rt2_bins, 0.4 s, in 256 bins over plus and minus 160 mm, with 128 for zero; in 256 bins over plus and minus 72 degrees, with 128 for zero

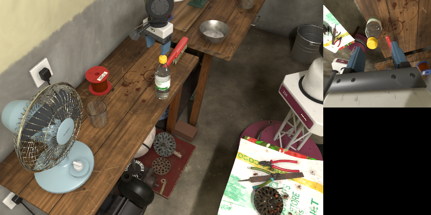R 829 -120 267, 0 0 -100, 54 -84 0, 60. Camera 1063 675 928, -19 -60 -78, -96 29 1

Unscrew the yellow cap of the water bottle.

0 128 127 125 128 128 124 92
